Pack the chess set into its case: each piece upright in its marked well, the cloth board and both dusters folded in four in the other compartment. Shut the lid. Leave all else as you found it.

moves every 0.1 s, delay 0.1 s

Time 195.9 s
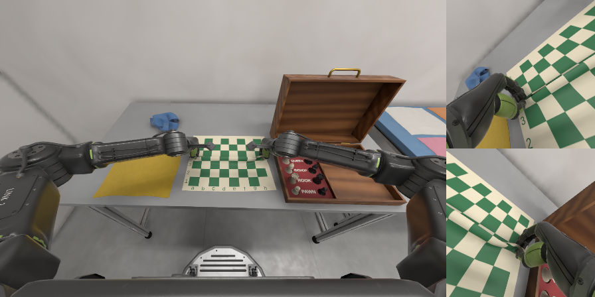C549 R542628351500600500503500600000t516543621i523559624m506558623r490541562l479540556e609569290 L468628354500600500497500400000t516456621i523444624m506444623r490457556l478459551e396568299 E500549

Rt502518492i499491497m499491496l500500498 Lt502483493i499510497m500508497
Ri499490497r500501497l500500498 Lt502483492m500508497
Rt501518491m499490496l500501498 Lt502482492i498511496m499508497
Ri498489496r500501497l500501498 Lt502481491i498511496m499508496
Rt502519491l500501498 Li498512496m499508496
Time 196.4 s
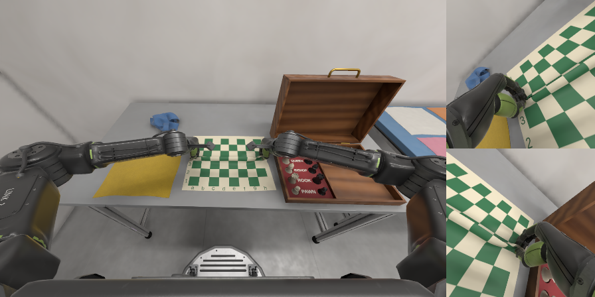C549 R542628351500600500503500600000t517543621i524559624m506557624r490542558l478541553e609569290 L468628354500600500497500400000t516455622i523445624m506447623r490457556l478459551e396568299 E500549

Ri498489496r500501498l500501498 L499501499t502481491m500508496
Rm499490495
Rr500501499 Lt502480490i497511495m500508496
Rt502520491 Lm499509496
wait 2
R500497499i498488496 L499497499
R500493499 L499493499
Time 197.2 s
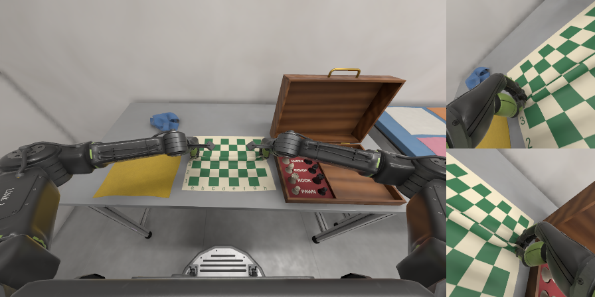C549 R542628351500600500502500600000t517544622i523559625m505557624r490543556l478542551e609569290 L468628353500600500497500400000t516455622i523446624m505448623r490457556l478459551e396568299 E500549

R500487500m500489495 L499488499
R499483499t501520490 L499484499
R499482499i498488495 L499482499
R499483499 L499482499
R499483499 L499483499
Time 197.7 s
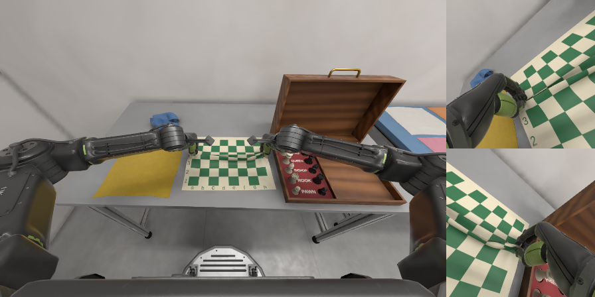C549 R542620351500600500502500600000t517544622i523558625m505556623r490543556l478542551e610566290 L467620353500600500497500400000t516455622i523446624m505448623r490457556l478459551e395565299 E500549

R498482499 L499482500
R498482499 L499482499
R499483499 L499483499t503480490
R499486499 L499487499
R500490499 L499490499
